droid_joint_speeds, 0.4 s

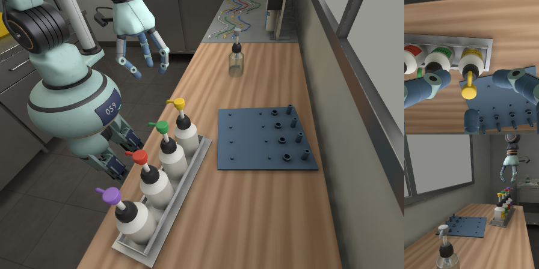R joints 12 4 121 -1 49 -66, 376 -86 315, 4 -4 -100, 58 82 -1, 52, tips 0 -34 147, 29 17 147, -29 17 146. Torso joints 319. Base. Camera 642 -504 556, -23 64 -73, 97 23 -10

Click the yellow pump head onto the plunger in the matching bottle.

done
